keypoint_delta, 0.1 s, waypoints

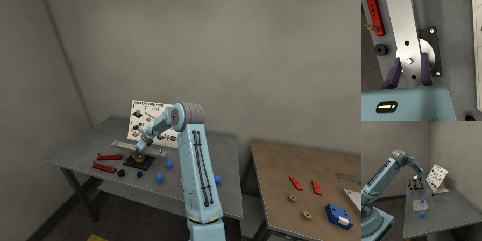R -249 565 666, -58 80 16, 28 1 96, 40. Base. Camera 664, 0 50 87, 100 0 0

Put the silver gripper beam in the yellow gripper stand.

R501505499505501511499500493 B500500500
